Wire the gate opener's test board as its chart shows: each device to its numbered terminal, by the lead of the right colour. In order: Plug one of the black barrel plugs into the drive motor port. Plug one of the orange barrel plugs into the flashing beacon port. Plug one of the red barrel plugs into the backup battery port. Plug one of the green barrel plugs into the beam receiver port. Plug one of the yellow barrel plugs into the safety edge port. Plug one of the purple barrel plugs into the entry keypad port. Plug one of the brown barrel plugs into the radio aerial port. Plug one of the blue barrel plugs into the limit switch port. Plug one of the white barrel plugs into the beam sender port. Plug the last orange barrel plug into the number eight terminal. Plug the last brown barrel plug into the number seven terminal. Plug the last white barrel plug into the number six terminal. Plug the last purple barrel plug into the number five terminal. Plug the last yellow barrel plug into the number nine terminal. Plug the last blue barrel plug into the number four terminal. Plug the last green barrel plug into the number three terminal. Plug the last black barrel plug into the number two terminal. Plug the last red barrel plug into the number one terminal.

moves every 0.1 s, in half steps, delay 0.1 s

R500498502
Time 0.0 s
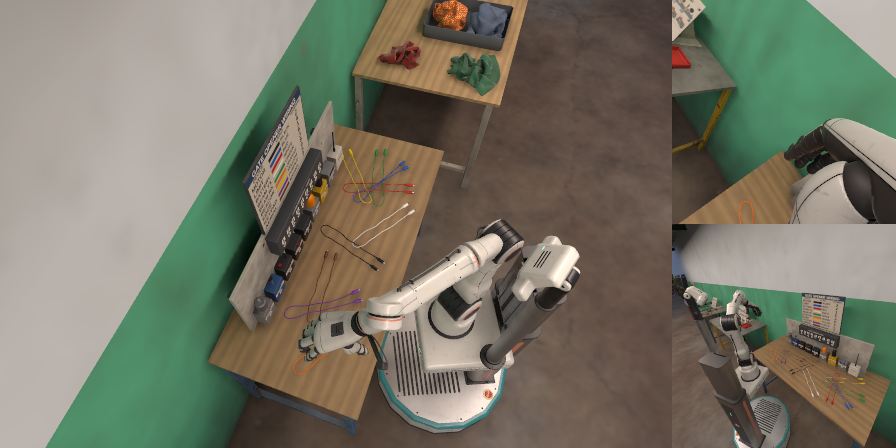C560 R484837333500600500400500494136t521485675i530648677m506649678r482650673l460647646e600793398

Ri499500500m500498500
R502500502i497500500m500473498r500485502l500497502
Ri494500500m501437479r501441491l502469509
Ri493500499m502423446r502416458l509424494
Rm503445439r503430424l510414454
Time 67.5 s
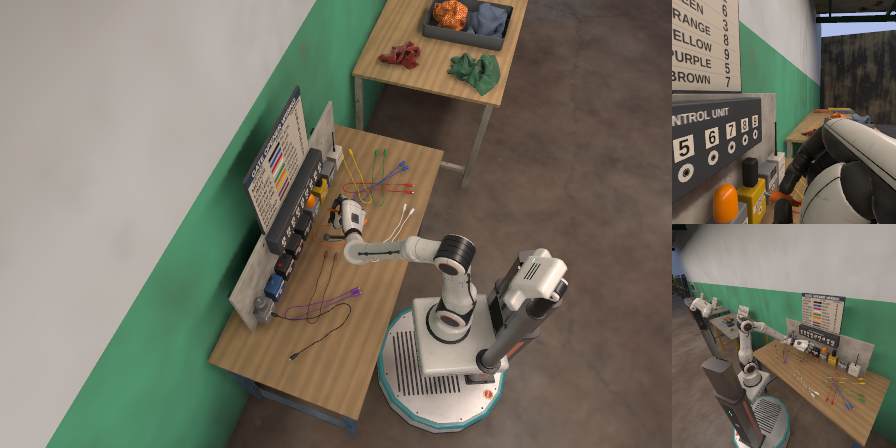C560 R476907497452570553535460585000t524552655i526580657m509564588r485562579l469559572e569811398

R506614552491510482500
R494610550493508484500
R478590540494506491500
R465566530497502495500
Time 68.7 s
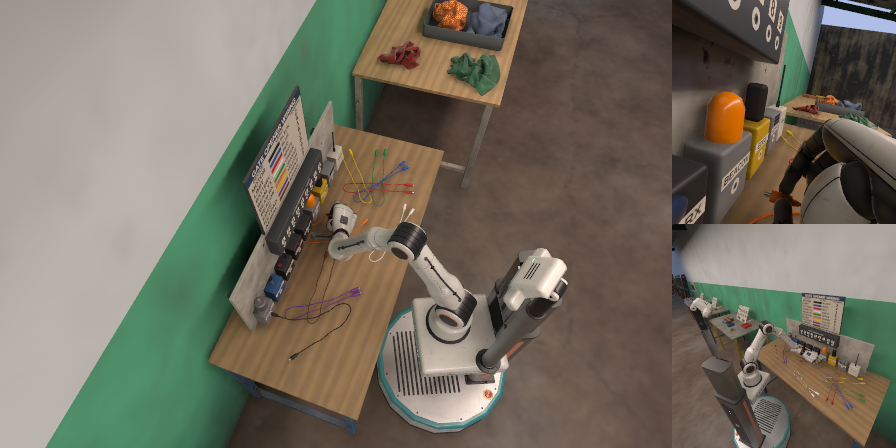C560 R471944513468581549535462586000t524552655i526579657m509564588r485562579l469559572e540828417

R485500505
R469500512
R465500511
R472498509
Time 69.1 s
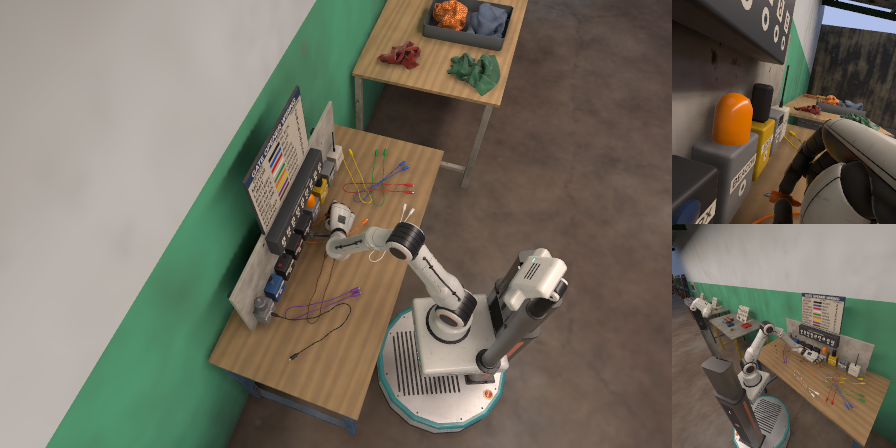C560 R467945515468581549535462586000t524551655i526579657m509564588r485562579l469559572e538829418

R478498506
R485498505
R489498502
R489496502
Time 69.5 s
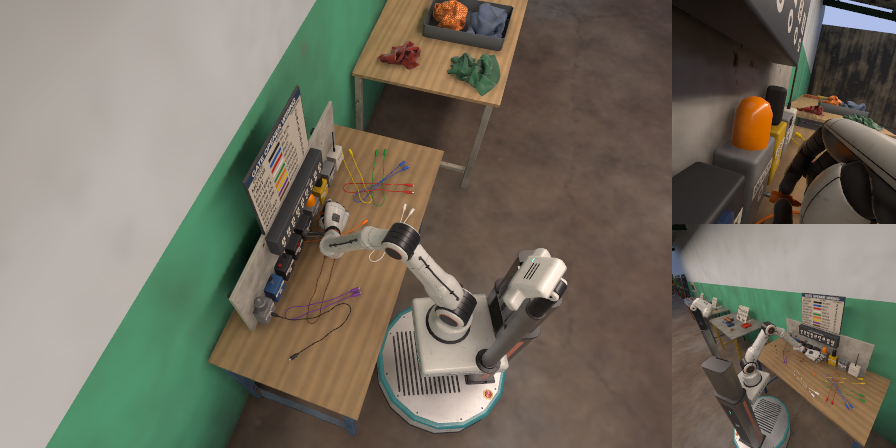C560 R462945516468581549535462586000t524551655i526579657m509564588r485562579l469559572e535832419

R494496501
Rt501506498
Rt501508497i501493496
Rt502509497i501492496
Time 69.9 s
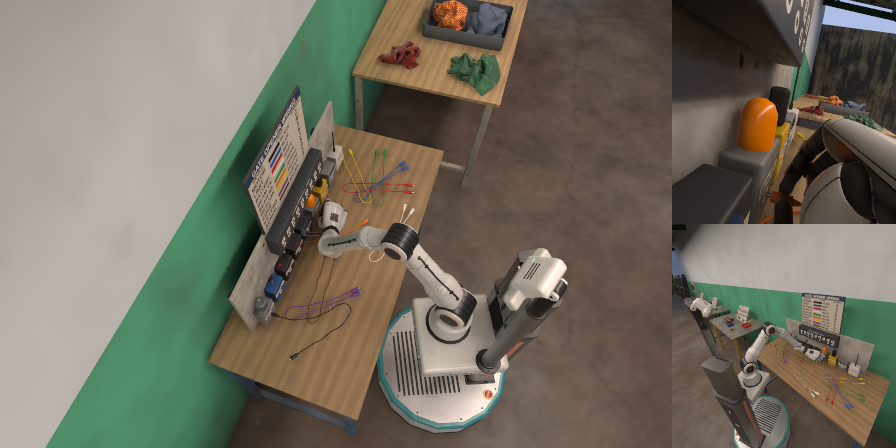C560 R461945517468581549536462586000t523551654i526579657m509564588r485562579l469559572e535832419

Rt502511495i502490494m500500501l501500501
R498498500t503516492i503485491
R494496501t503517492i503484491
R489496502
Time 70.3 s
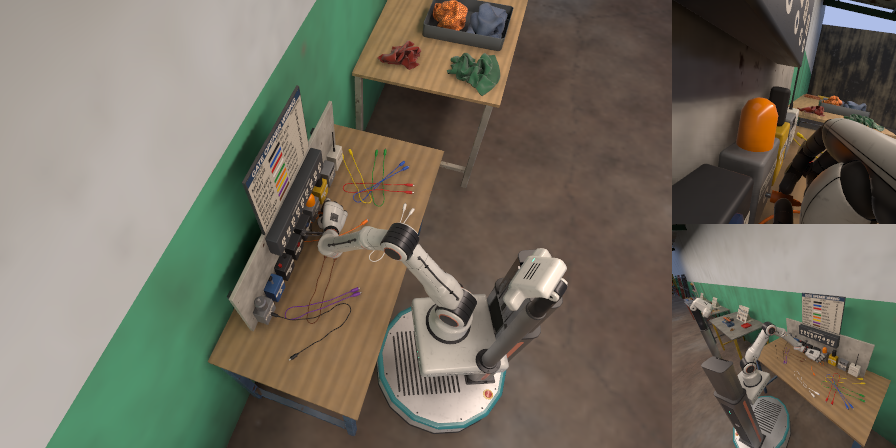C560 R461945517468581549535462586000t523552654i527579657m509564589r485562579l469559572e535833419

R485496503
R483496503i503483490
R483496505
R483496505
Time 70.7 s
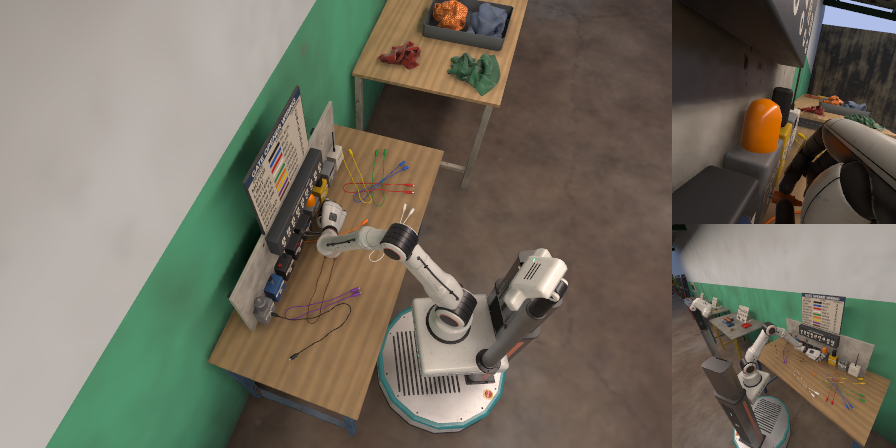C560 R459945517468581549536462586000t521552654i527580658m509564589r485562579l469559572e534833420

R485496505
R485496503
R485496503t508516493
R487496504
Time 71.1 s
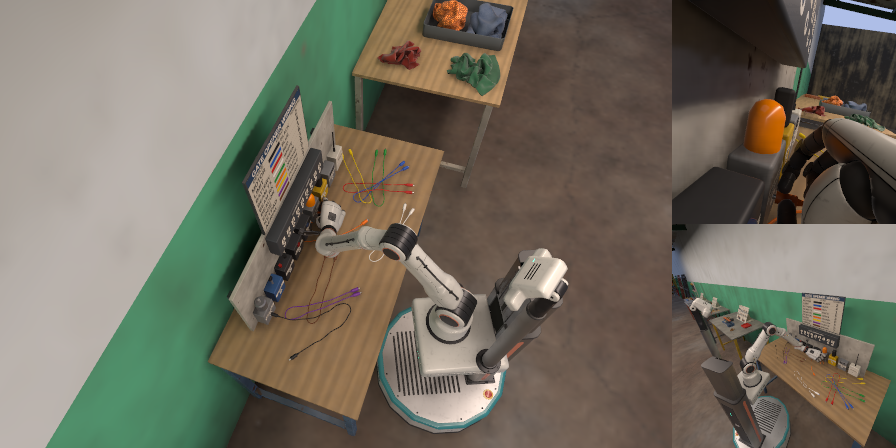C560 R458945517468581549536462586000t519553654i529579658m509564589r485562579l469559572e533834420

R489496502
R494496501
R498496500
R500496498500500500500
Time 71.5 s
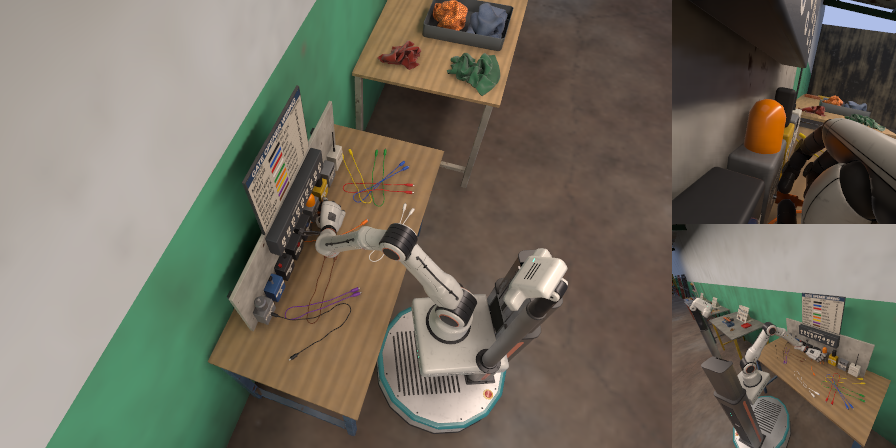C560 R458945518468581549536462586000t519553654i529579658m509564589r485562579l469559572e533834420

R503496496
hold
hold
Rt504513494i500486491
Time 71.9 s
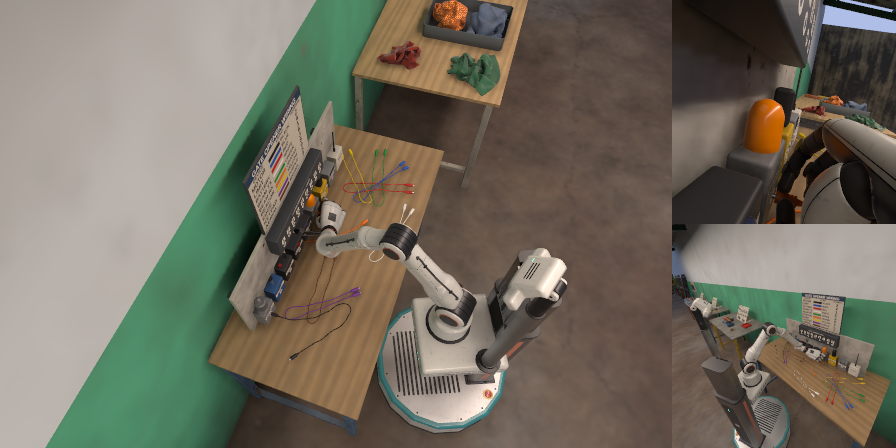C560 R459945517468581549536462586000t521553654i529580658m509564589r485562579l469559572e534833420

Rt502505498i500495497l501500500
Rt500499500i501500500l500500501
Ri501501500l500500501
Rt500498500i500502500l500500501
Rt501497500i500503500l501500500
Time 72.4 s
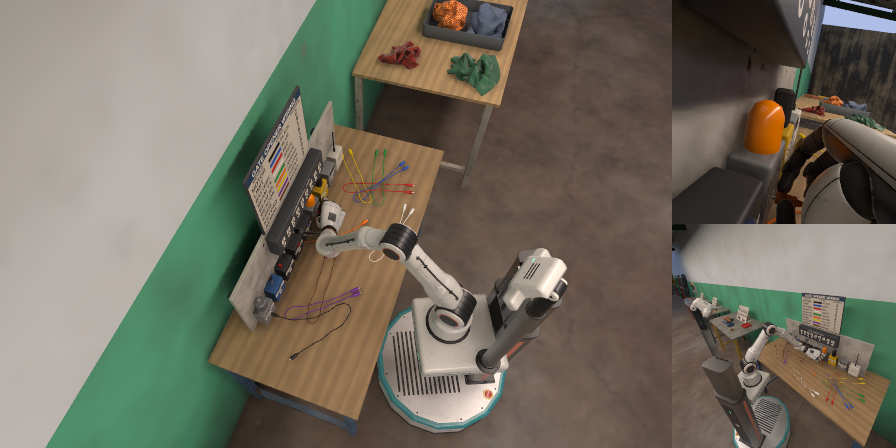C560 R458944517468581549536462586000t520552654i529581658m509564589r485562579l468559573e534833420

Rt501494500i500506499m500499502r500499501l501499501
Rt502495500i498505499m500499507r501497504l501497504
Rt503498500m500499508r501495506l502496506
Ri497500500m500500509r500498509l501498507
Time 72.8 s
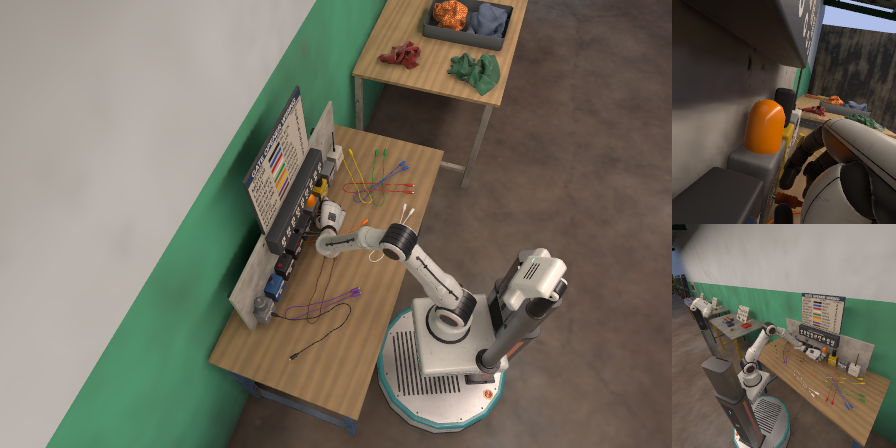C560 R458945517468581549536462586007t522546654i528587657m509563594r486559582l469557575e534833420

Rt502501500m500499508r500499506
R513500496m500499507l501499503
R524504495r500500503l501500502
R528506493r500500503l501500503
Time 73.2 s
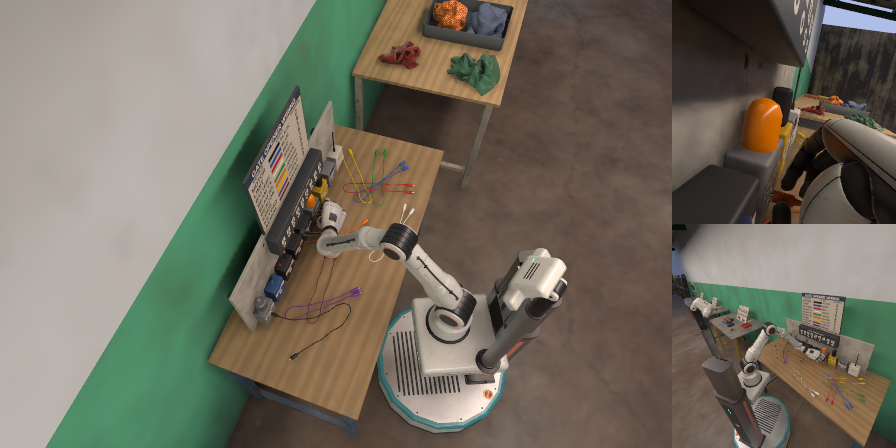C560 R460945517468581549536462586006t524547654i526586657m509562604r486557589l470555581e534833420

R526504493r500500503
R517500495r500500503l500500502
hold
R502498498
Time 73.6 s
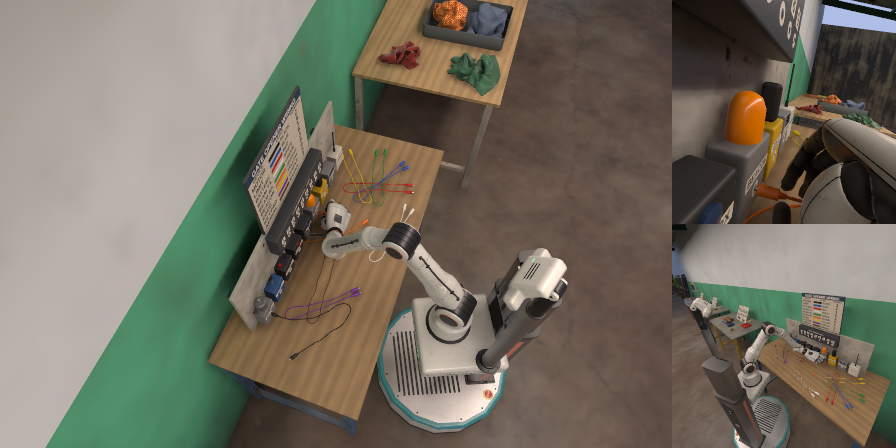C560 R464946516468581549536462586006t524547654i526586657m509562605r486557593l470555584e536832419

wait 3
Rt500505500i500494499
hold
Ri500495500
Rt500503500i500495500
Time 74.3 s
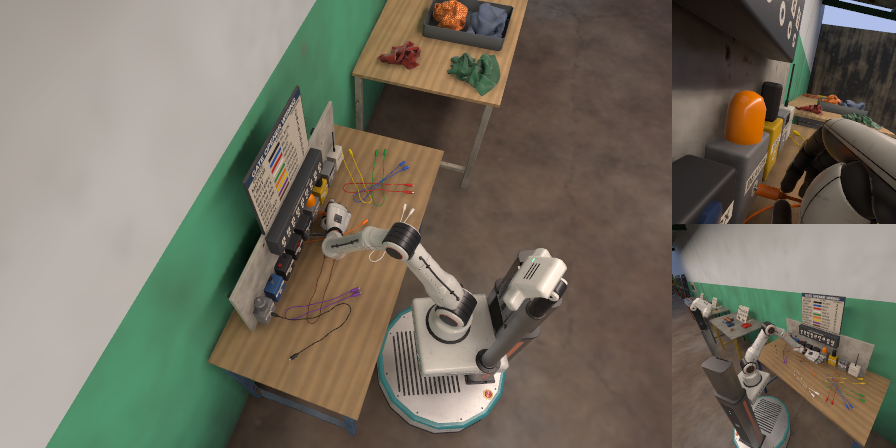C560 R464946516468581549536462586000t524551654i526582657m509562605r486557594l469555585e536831419

Ri501495500
Rt500503500i501495500
Rt500499500i500499500
Rt501505497i501495496m500500499r500500498l501500499
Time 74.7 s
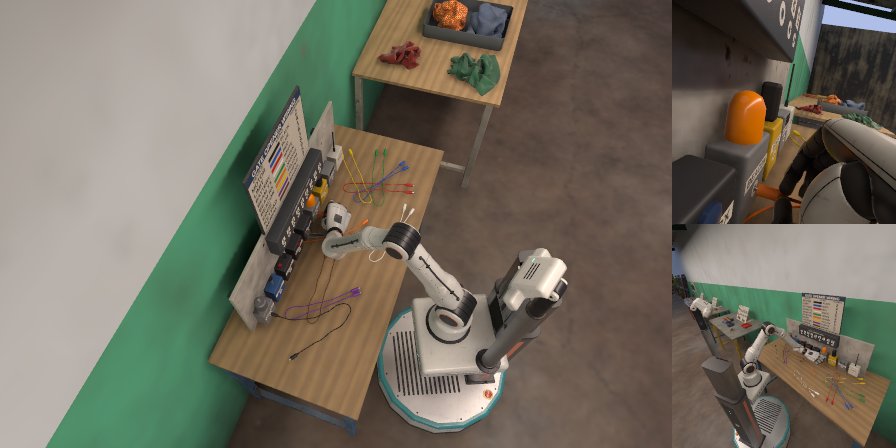C560 R464946516468581549536462586000t524553655i526578657m509562605r486557594l469555585e536831419

Rt502511494i502489493m500500496r500500496l501501496
Rt502517492i503484491m500500495r500500496
R500498500m500500495r500500496l501501496
R494498501m500500495r500500496l501501496
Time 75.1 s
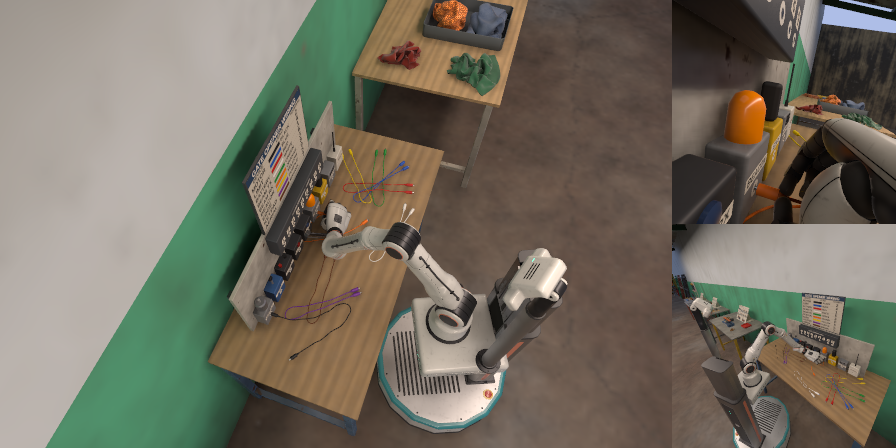C560 R464946516468581549536462586000t524553654i527576656m509562601r486557590l470556581e536831419

R487496502m500500496r500500496
R482492500i501484491m500500496r500501496l500501497
R480492500m500500496r500501496l500501497
R481498504
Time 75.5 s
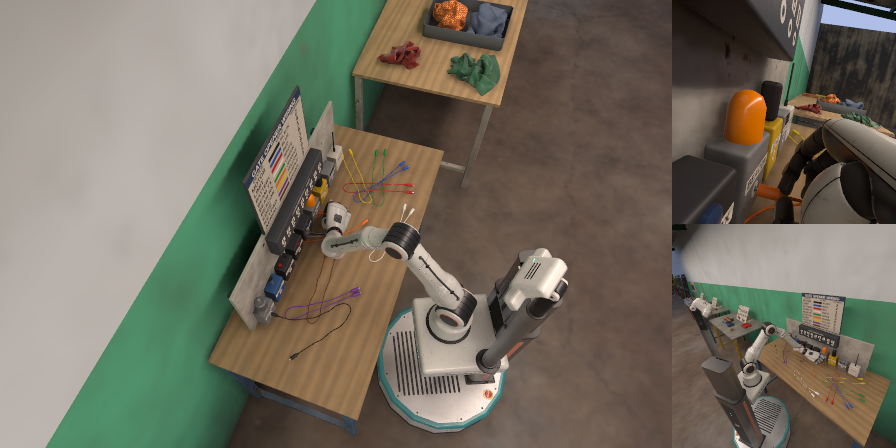C560 R464946516468581549536463585000t523555654i529577656m509562596r486558586l470557577e535832420

R483500505t503516492m500500496r499501496l500501497
R480494498
Rm500501497r499501497l500501498
R482498500m500502498r500502498
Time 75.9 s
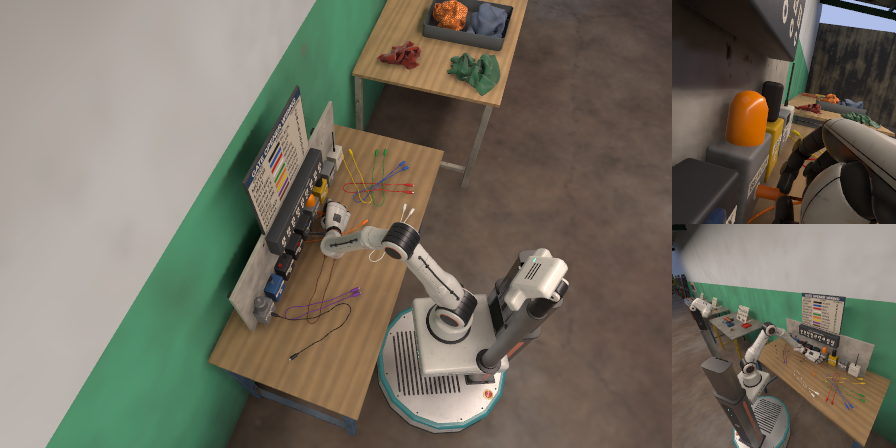C560 R464946517468581549537463585000t523555654i530577656m509562591r486559581l469559574e535833420

hold
R480494498
R483492494
R487494495
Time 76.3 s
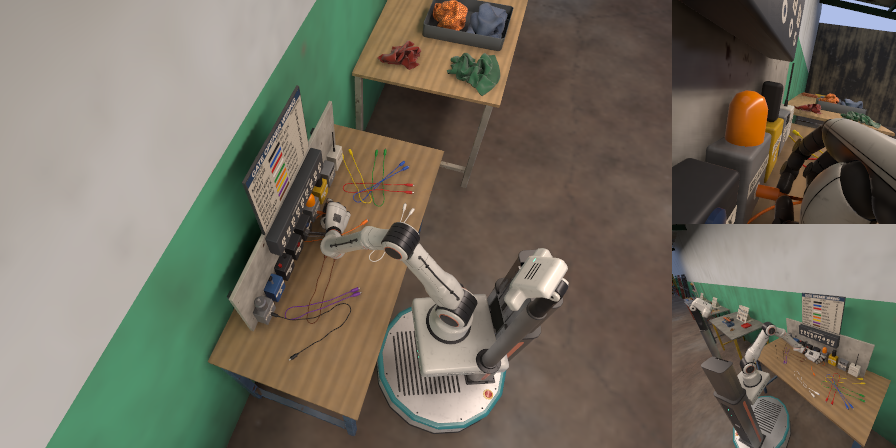C560 R464946517468581549537463585000t523555654i530577656m509564589r486560580l469559573e535833420

R493496496
R497498495
R499498496
hold
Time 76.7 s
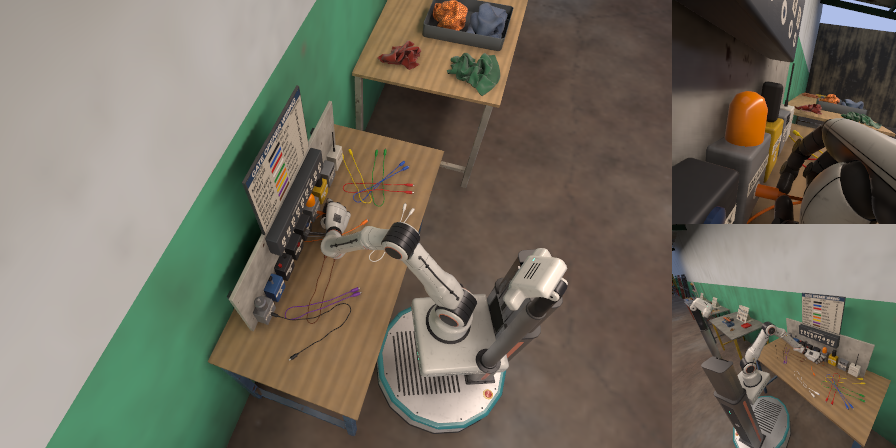C560 R464946517468581549537463585000t524555654i530577657m509564589r486560580l469559573e535832420

hold
R493496496
R490496498
hold
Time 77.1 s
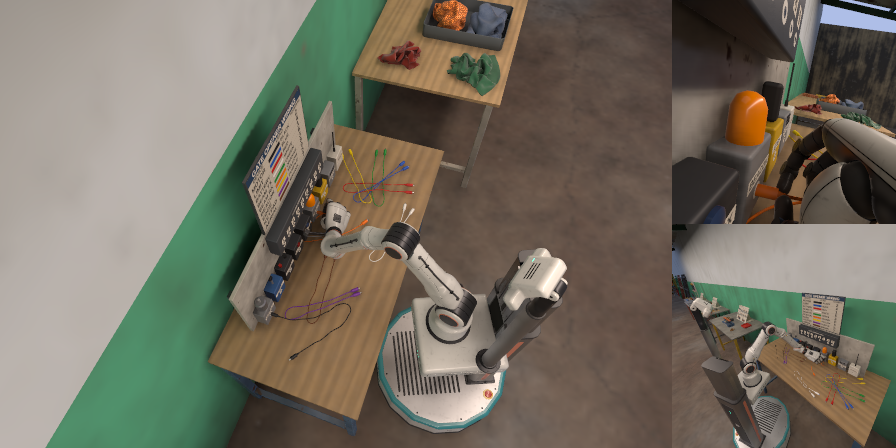C560 R464946517468581549537463585000t524555654i530577657m509564589r486560580l469559573e535832420

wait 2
Rt502513493i499485491m500500501r500501501
R490496498t501503497i498495495m500498507r500499505l501498505
R490496498t500491500i496508499m499501510r500497512l501497510
R493496496t500487501i494515500m499499513r500499508l501498507
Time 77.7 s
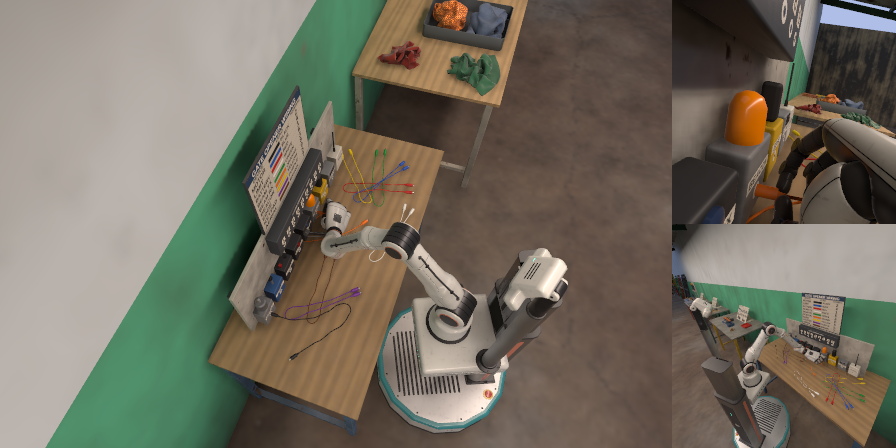C560 R464946517468581549537463585000t524555654i530577657m509563591r486560581l469559574e535832420

Rt501486502i496516501m500499510r500499504l500499503
R502498498t500493501r500500503l500500503
R504498499t500498500i499502500l500499503
R507496497t500501499
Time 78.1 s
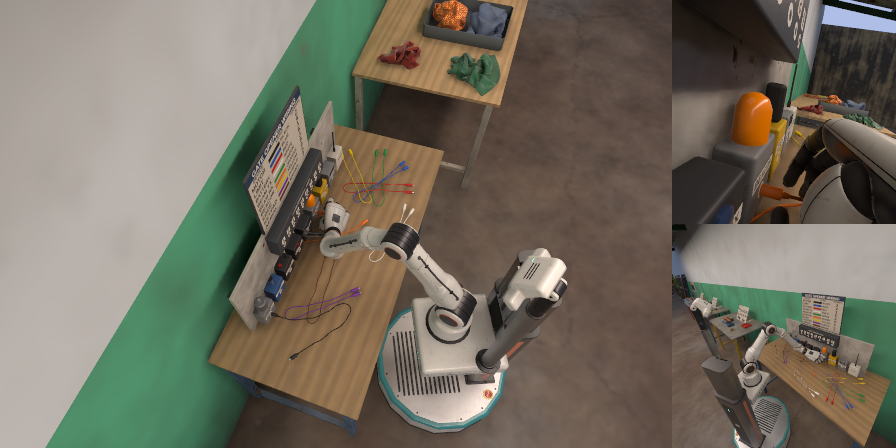C560 R462946516468581549536462586015t524541655i524593656m509562605r486558590l469556581e535832420

R518488491i500498500r500499502l501500502
R529476487498500500500
R542462482495490495500i500499500
R552452476490476488500
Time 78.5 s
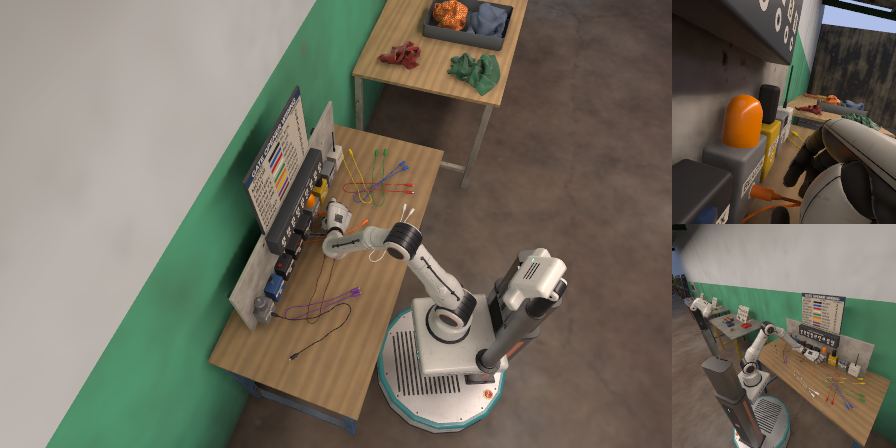C560 R466944515468581549536463586014t524542654i524592656m509562605r486557594l470556585e538829418

R557454479486458479500
R554464484484444470500
R551472488484440468500
R547476491486438469500
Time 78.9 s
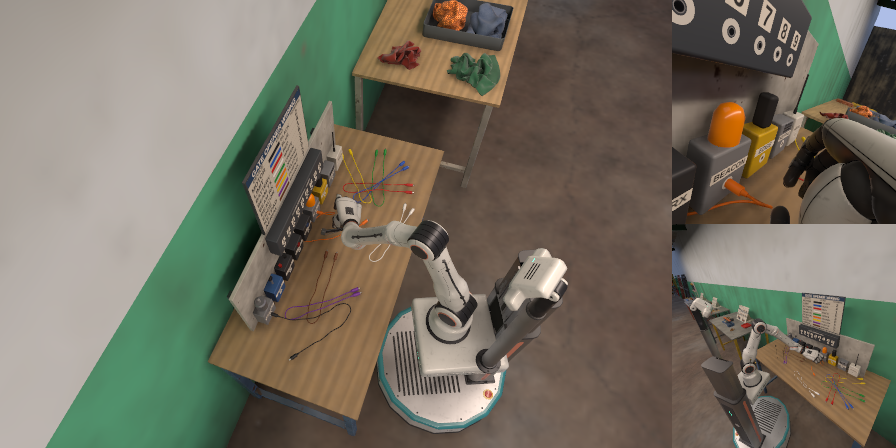C560 R477935510470590532503468595014t524542654i524592656m509562605r486557594l470556585e557817412

R542484492488436469500
R540488496491436472500
R537490497493438474500
R536492495495438475500
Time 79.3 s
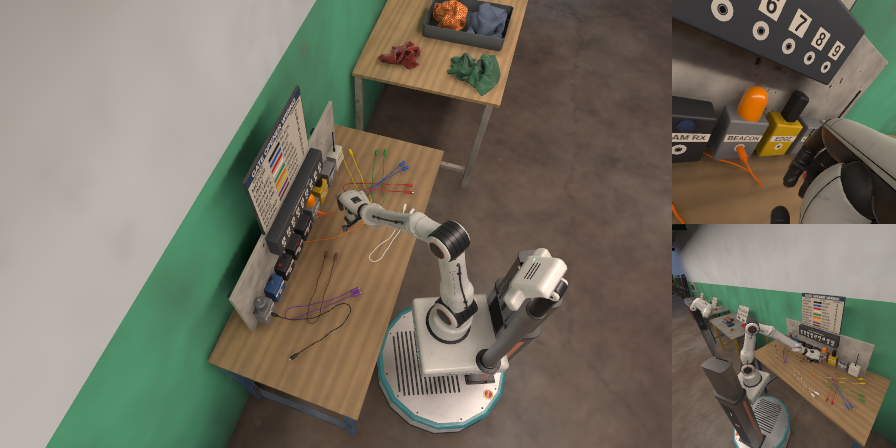C560 R487932507482598512452481586014t524542654i524592656m509562605r486557594l470556585e570813410

R531494496495440475500
R529498498495440476500
R527500499496440479500
R525500499496438479500
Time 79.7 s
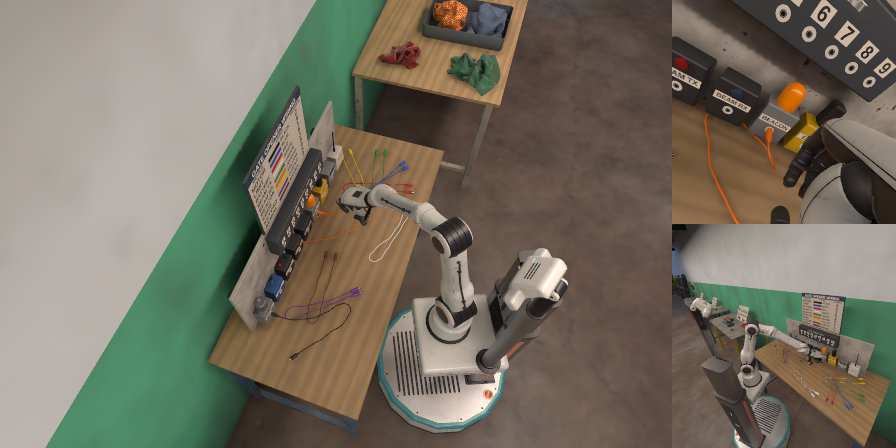C560 R495932506498600504417496555014t524542654i524592656m509562605r486557594l470556585e571814414

R523502496494440478500
R523504496496440479500
R521504496496442481500
R521504496494442480500
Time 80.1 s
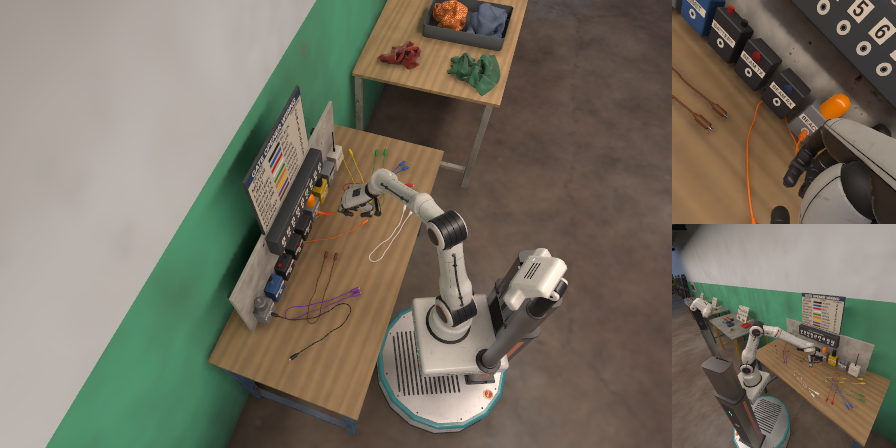C560 R501932505513599505401512511014t524542654i524592656m509562605r486557594l470556585e569817421

R521506498494440480500
R521508498492438480500
R519508496492438480500
R520510494490440478500
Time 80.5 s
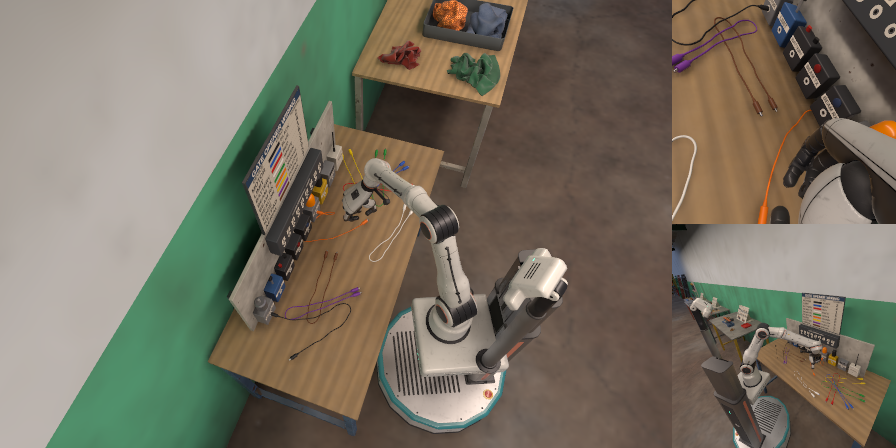C560 R507933505524597510410526466014t524542654i524592656m509562605r486557594l470556585e564822430

R520510494490440478500
R519512496488440479500
R517512495486442479500
R518516493486442477500
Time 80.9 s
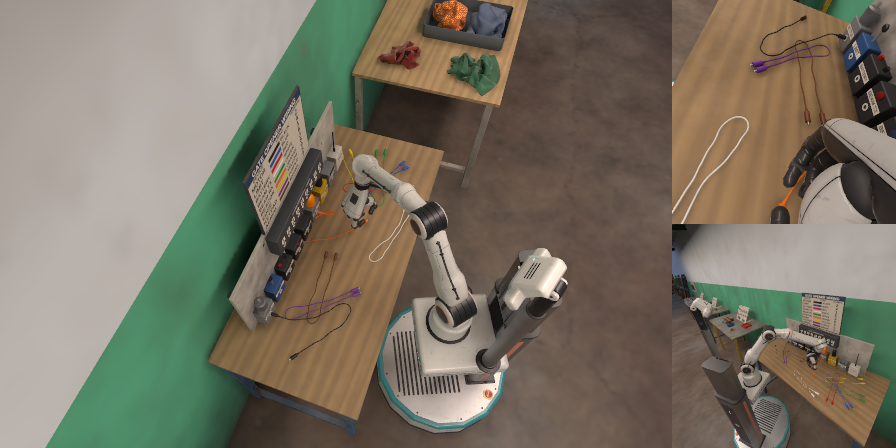C560 R512935504532593517440534428014t524542654i524592656m509562605r486557594l470556585e557829437

R518516493484442476500
R517516495482446476500
R517520495480448476500
R517522495480452476500
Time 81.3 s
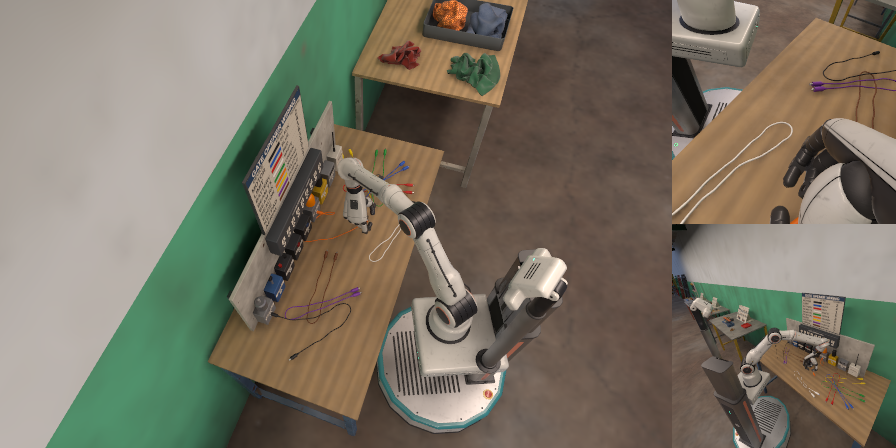C560 R516938503538590522482530406014t524542654i524592656m509562605r486557594l470556585e549838442

R515522495482460478500
R513522496485472483500
R509522498490486490500
R507520497495494493500
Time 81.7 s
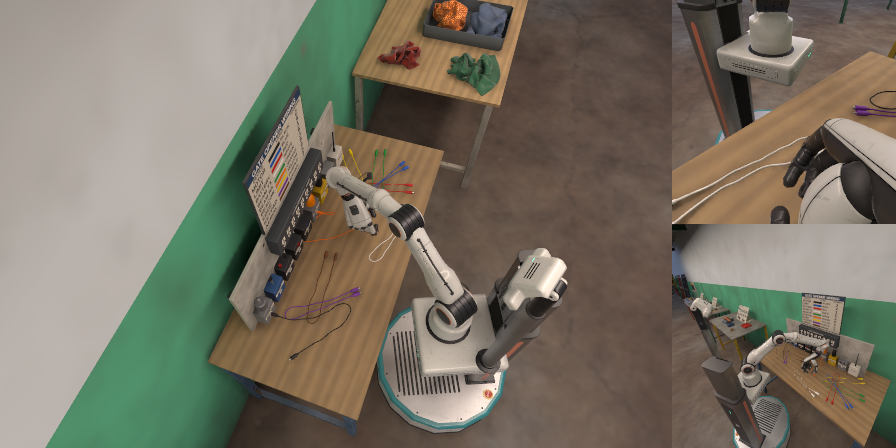C560 R520942503544587522516517403014t524542654i524592656m509562605r486557594l470556585e542846445

R503512496
hold
hold
hold
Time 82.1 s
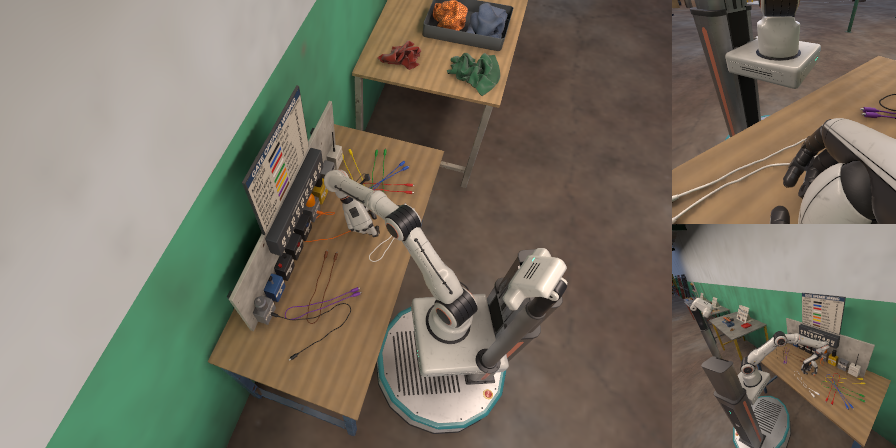C560 R521945502547586522519514403014t524542654i524592656m509562605r486557594l470556585e540848446

B498497500
B492490500
B484479500
B476469500
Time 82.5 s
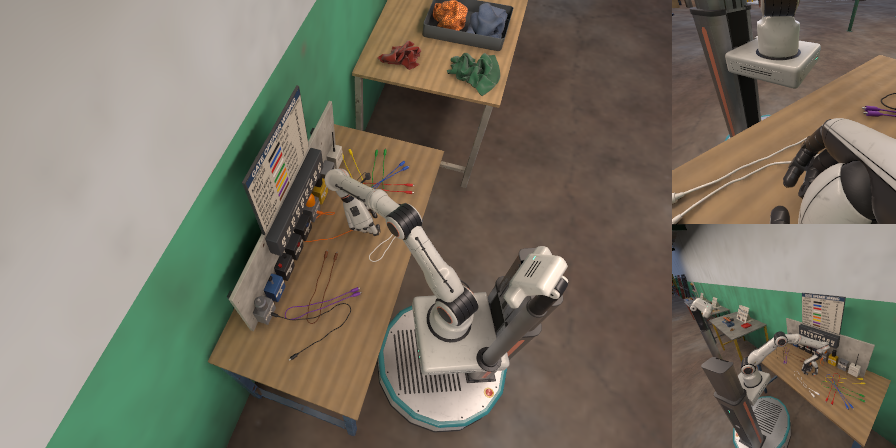C560 R523945505547586522519515403014t524542654i524592656m509562605r486557594l470556585e541848448

B469460500
B466456500
B464453500
B463452500
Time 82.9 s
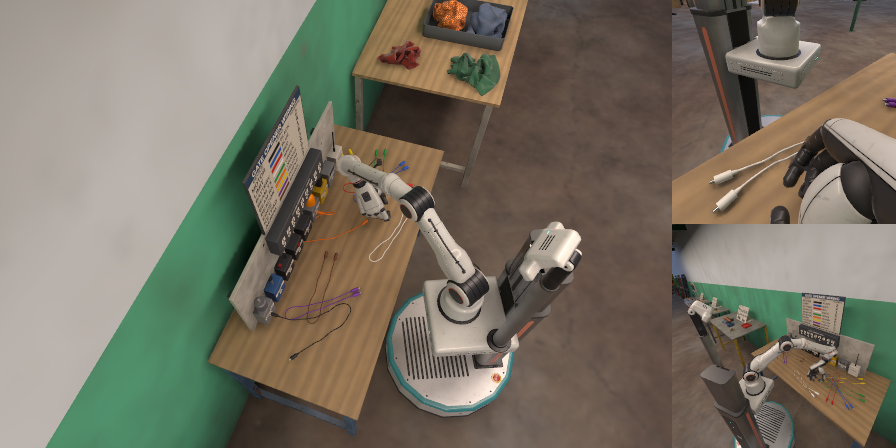C560 R536945524547586522519515403014t524542654i524592656m509562605r486557594l470556585e553848465

B465455500
B470460500
B476469500
B483479500
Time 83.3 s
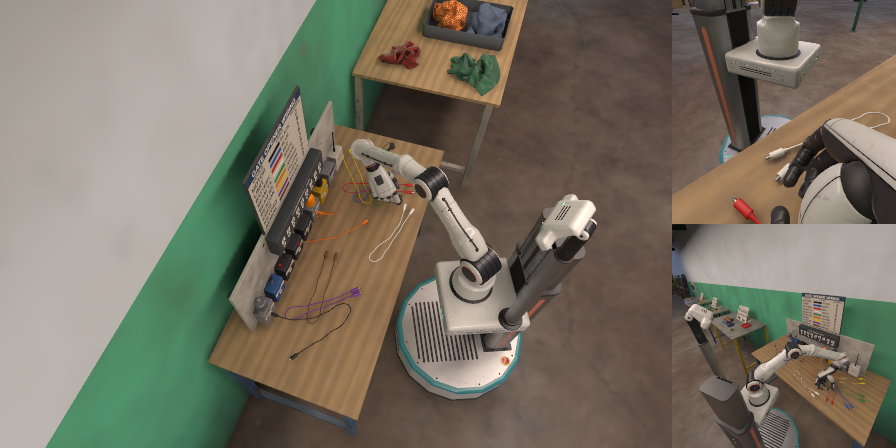C560 R549945544546586522518514403014t524542654i524592656m509562605r486557594l470556585e567848485

R501498496500500500500 B492490500
hold
hold
hold
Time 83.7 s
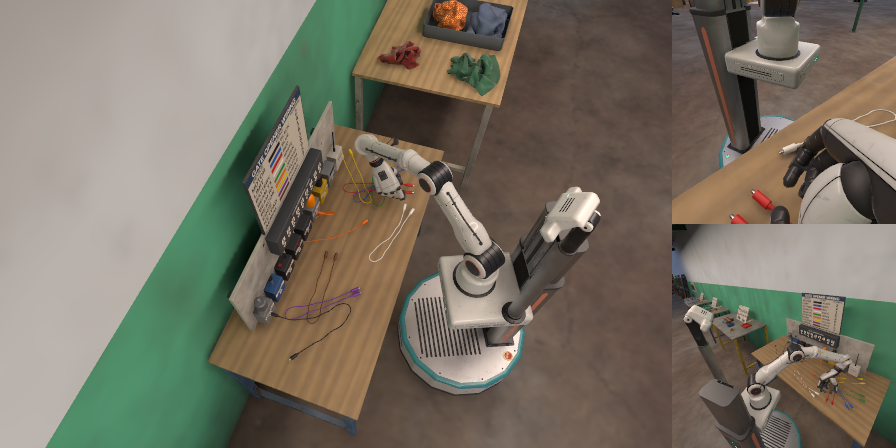C560 R552945548546586521518514403014t524542654i524592656m509562605r486557594l470556585e571848491

hold
hold
hold
R518506500
R535514501500498500500
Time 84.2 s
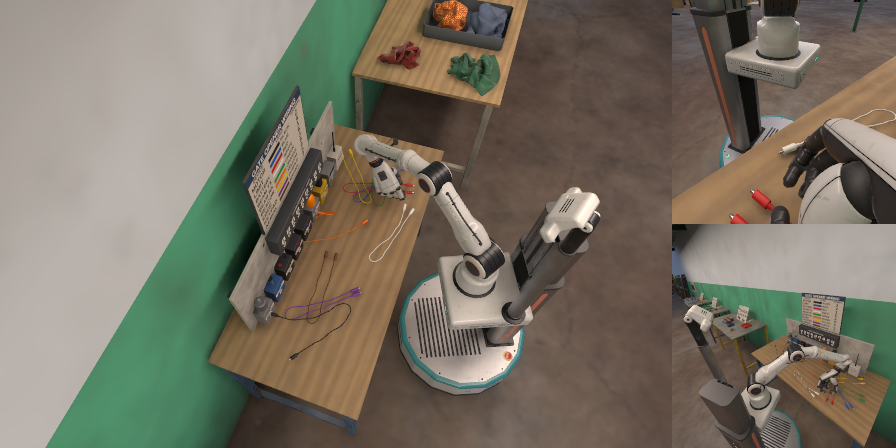C560 R552946548546586521518514403014t524542654i524592656m509562605r486557594l470556585e571848491

R540520502
R536522503
R522526500
R506528499
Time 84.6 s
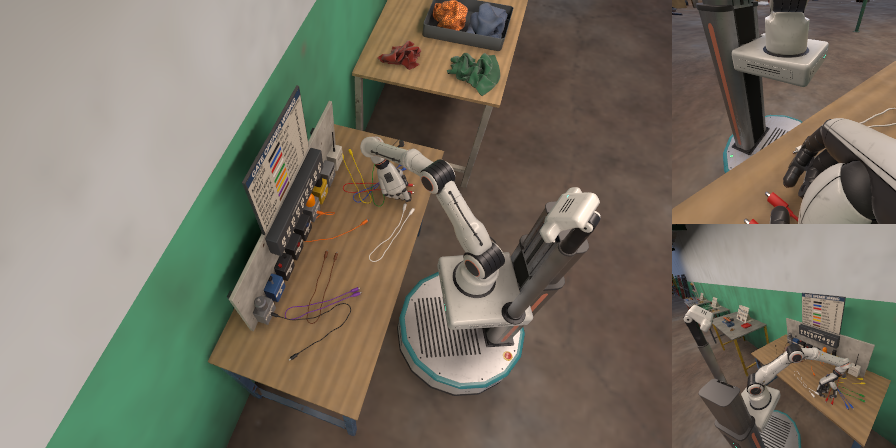C560 R560950549546586522519514403014t524542654i524592656m509562605r486557594l470556585e574847492

R500524498
R500518498
R501508496
R500504498
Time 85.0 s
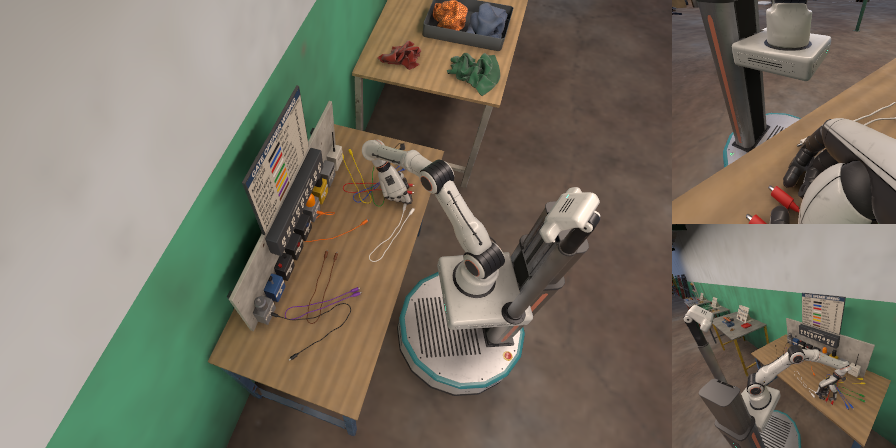C560 R560956549547586522519514403013t524542654i525591656m509562605r486557594l470556585e573849494

hold
hold
Ri499501502
Rt500503500i500498501
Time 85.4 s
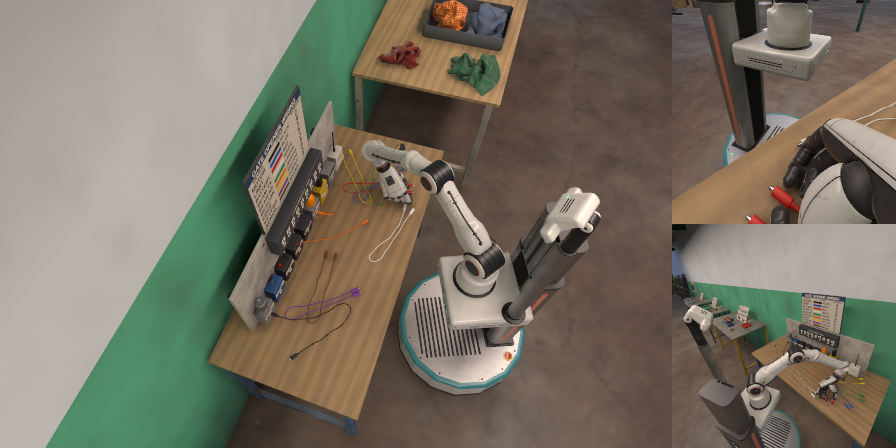C560 R560956548546586521520514403013t524542654i525591655m509562605r486557594l470556585e573849494

Rt500504500i500497501
Rt500504500i500496501
Rt500503500i500496501
Rt500503500i500497501
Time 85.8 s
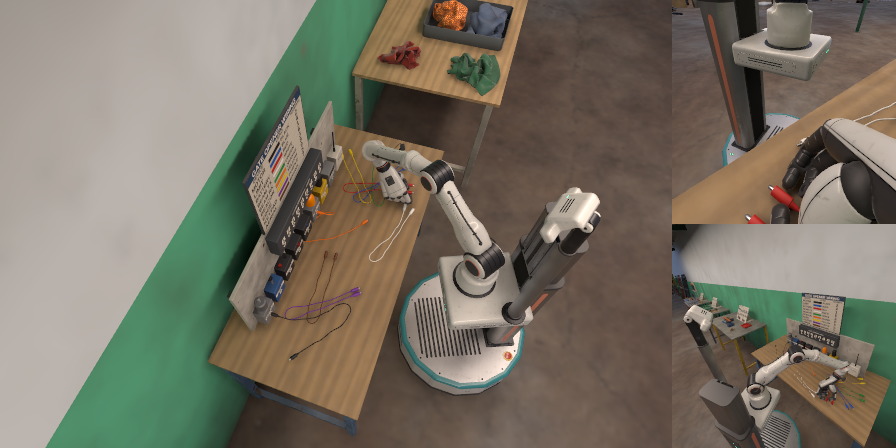C560 R560956548546586521520514403008t525545654i525588655m509562605r486557594l470556585e573849494

Ri500496501
Rt500503500i500496501
Rt500503500i500496501
Rt500504500i500496501
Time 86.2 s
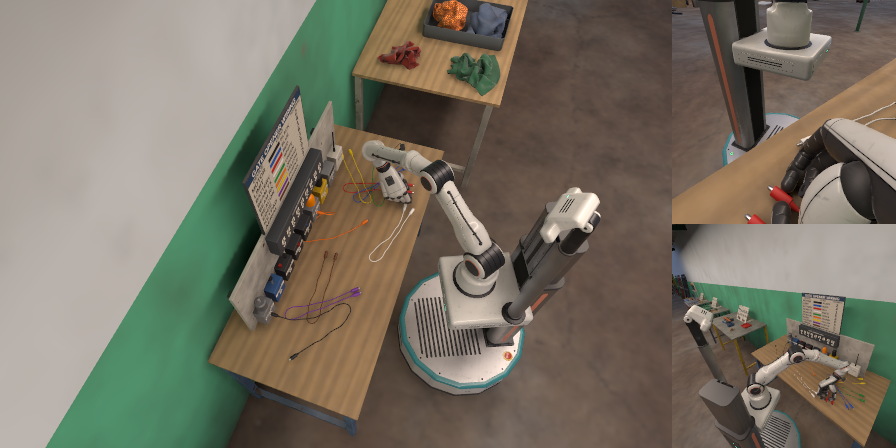C560 R560956548546586521519514403003t525548654i526582656m509562605r486557594l470556585e573849494

Rt500501499i500499499l500500499
Rt501504498i501497498m500500497r500501497l500500497
Rt501507496i501494496m500499495r500500496l501500496
Rr500500496
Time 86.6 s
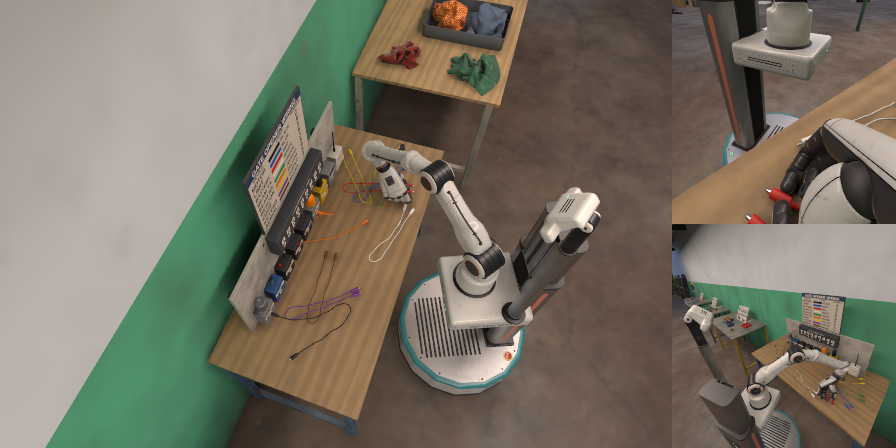C560 R560956549546586522519514403000t524550654i526581656m509562605r486557593l470556584e573849494

Rt501508497i501493497m500500495r500500496l501501496
Rt501507498m500500495r500500496
Rr499500496l500501497
Ri501492497m500500496r499501496l500501497
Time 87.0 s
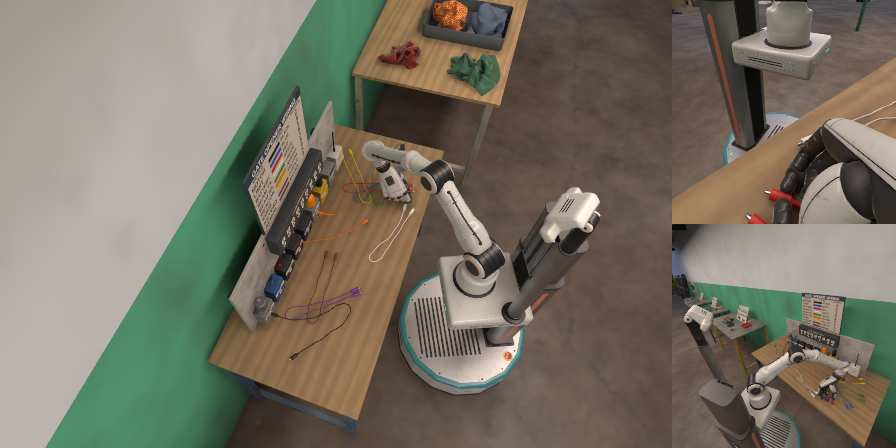C560 R560956549546586522519514403000t524551653i526580655m509561598r486557588l470557579e573849494

R502498498t501508497m500500496r500501496l500501497
R502486498502500500500t502509497i502490496m500500496r500501496l500501497
R502470498504500503500m500501496r500501496l500501497
R498440498507500505500t501506498i501494497l500501497
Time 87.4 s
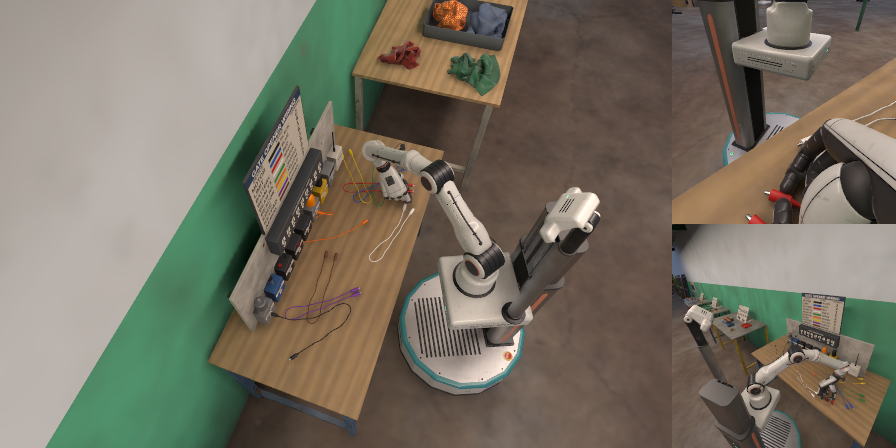C560 R560955549546586522519514403000t524551654i526579656m509561593r486558583l470558575e574848493

R496414497512502511500t501504499i501496498m500502498r499502498
R491402494520516520500m500502498
R487404491526534532500t501506498i501494497r499502499
R483418493527544536500t502507497i501493496m500501500r500502499
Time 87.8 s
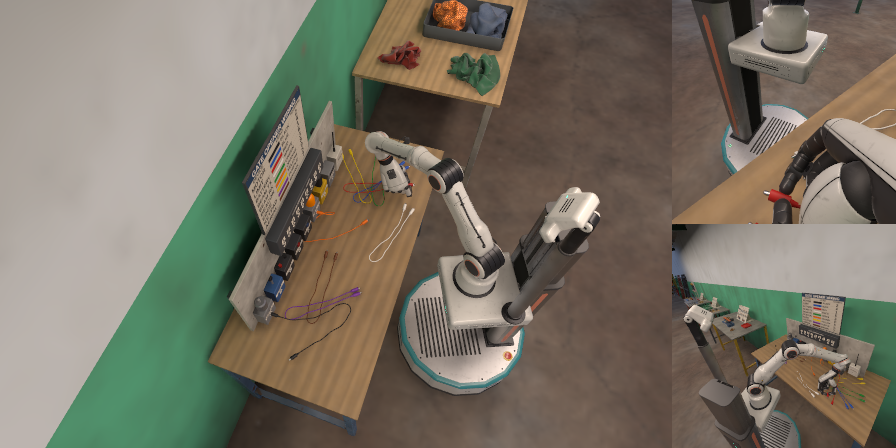C560 R559939549539587529513526404000t524551654i526579657m509563589r486559580l469559572e580835485

R481434494527548538500t502508497i501492496
R482446496525550540500t502509496i502491495
R482450496525550540500t502510496i502490495
R480452500525550540500i502490494
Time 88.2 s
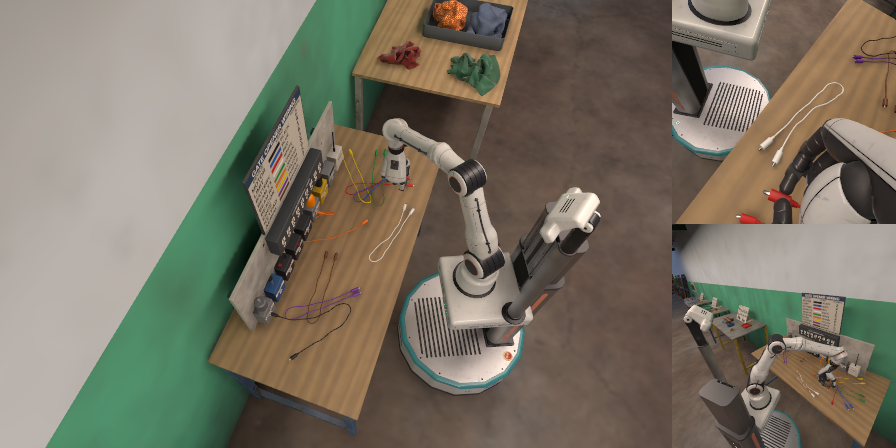C560 R554924548526589537469544415000t524551654i526579657m509564589r486561579l469559572e594821471

R478452500523552539500t502511495i502489494
R479454502522552541500
R479456502522554541500
R477456502522554543500
